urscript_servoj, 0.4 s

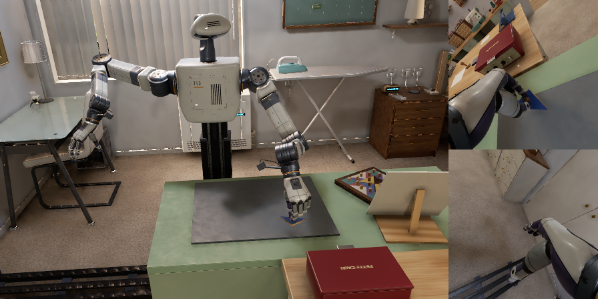R joints 67 119 -84 135 -130 55 -106, 321 -520 1021, 0 0 -100, 77 -64 0, 96, tips 15 -12 123, 21 106 124, 4 106 125, -13 107 122, -28 104 102. L joints 34 28 -19 86 17 -78 29, 661 320 923, 1 0 -100, -96 -27 -1, 2, tips 15 -33 125, 16 -57 126, 7 -44 71, -10 -41 63, -21 -39 57. Torso joints 757. Base. Camera 1745 164 1684, -91 -6 -42, -4 100 -4
servoj([1.1619, 2.0845, -1.4726, 2.3538, -2.2697, 0.9592, -1.8535]) # right
rq_move(0) # right
set_thumb([0.015, -0.012, 0.123]) # right
set_index([0.021, 0.106, 0.124]) # right
set_middle([0.004, 0.106, 0.125]) # right
set_ring([-0.013, 0.107, 0.122]) # right
set_little([-0.028, 0.104, 0.102]) # right
servoj([0.6006, 0.4829, -0.3260, 1.4995, 0.2956, -1.3648, 0.5117]) # left
rq_move(249) # left
set_thumb([0.015, -0.033, 0.125]) # left
set_index([0.016, -0.057, 0.126]) # left
set_middle([0.007, -0.044, 0.071]) # left
set_ring([-0.010, -0.041, 0.063]) # left
set_little([-0.021, -0.039, 0.057]) # left
set_torso([0.757])
set_base([0.000, 0.000, 0.0000])

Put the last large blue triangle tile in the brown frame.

servoj([0.4022, 0.7175, -0.1498, 1.6578, 0.5866, -1.3211, 0.2948]) # left
rq_move(254) # left
set_thumb([0.015, -0.037, 0.124]) # left
set_index([0.016, -0.053, 0.125]) # left
set_base([0.000, 0.000, 0.0003])
